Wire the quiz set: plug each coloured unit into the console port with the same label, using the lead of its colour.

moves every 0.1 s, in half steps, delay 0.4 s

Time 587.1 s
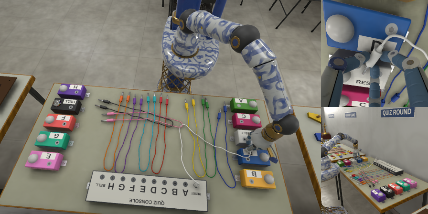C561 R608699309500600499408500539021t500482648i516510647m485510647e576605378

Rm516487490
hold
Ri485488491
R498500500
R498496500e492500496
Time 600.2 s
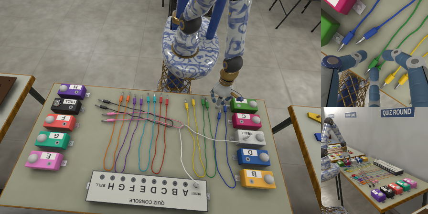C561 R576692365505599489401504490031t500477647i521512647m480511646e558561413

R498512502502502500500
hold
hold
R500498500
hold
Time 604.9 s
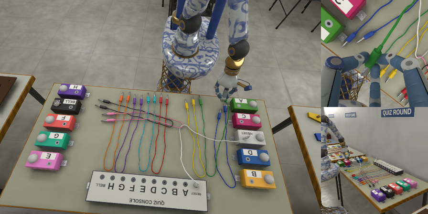C561 R578675362506597475402501478013t500482646i510507644m490508644e552555427

R532502466472474492500
R532502464474472490500
R532502464474472488500
R530502468478472484500
R526502472480472480500m510490492
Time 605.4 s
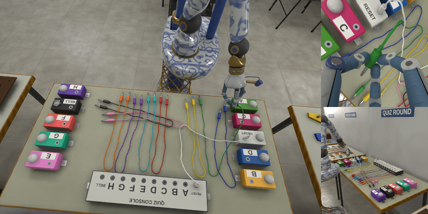C561 R587672352518586453410495457013t500483646i510508644m490508644e553555429

R518504476484474474500
R512506482486474472500e501522446
R508508488488474472500
R508514496486476470500
R512520510486478470500
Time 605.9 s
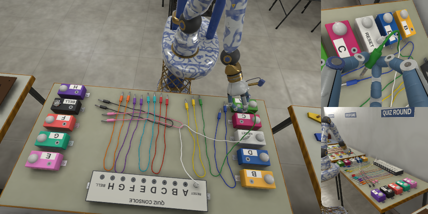C561 R596672343543571445423497437009t500483646i506508642m494508642e556558421

R516524524486478470500
R519528542484478470500
R519530556482480470500
R519530564478480474500
R519528568476480478500
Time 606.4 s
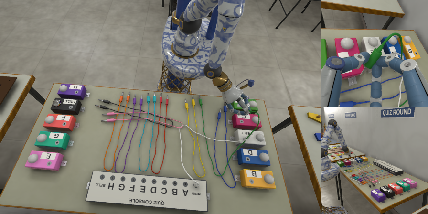C561 R600675343570551450439507421009t500483646i506508642m494508642e557565405

R519526564478482482500e519582438
R517522556484486486500e523570454
R513516542490492492500
R508510526
R504504514498498498500
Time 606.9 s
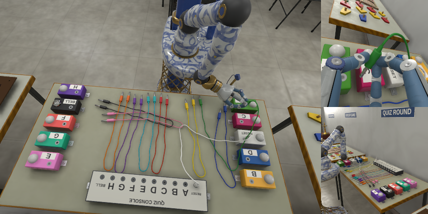C561 R606682359587524458456505411009t500483646i506508642m494508642e559583385

hold
hold
hold
hold
hold
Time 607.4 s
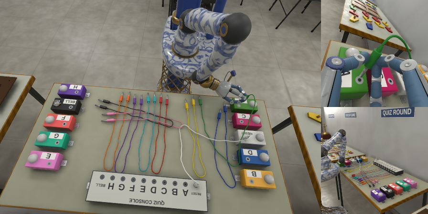C561 R608685367591516461460501408009t500483646i506508642m494508642e563594378

hold
R500506498496500496500
R500514494492500492500
R500522492490500488500e484558468
R500528494490500488500e470562464
R500524498492500492500e470548472
R500518500e476528482
R500516500e480516488
